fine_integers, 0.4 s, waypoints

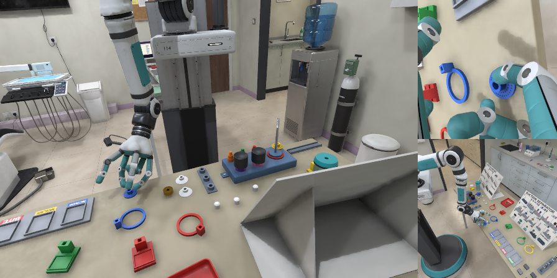R 519 -205 896, 65 -28 -71, -28 77 -57, 69, tips 0 -84 147, 22 -7 147, -13 -17 93, -13 18 147, -75 -24 147. Base. Camera 1064 8 1319, -87 7 -48, 12 99 -7
51948,-20520,89620,-6352,23707,-6366,6888,0,-8360,14650,2153,-694,14671,-1288,-1684,9346,-1324,1822,14679,-7526,-2416,14684,0,0,0

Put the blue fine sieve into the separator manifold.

52401,-20739,88315,-6350,23710,-6365,6850,0,-8380,14645,2171,-694,14705,-1286,-1675,9435,-1325,1835,14676,-7552,-2420,14679,8,-4,0
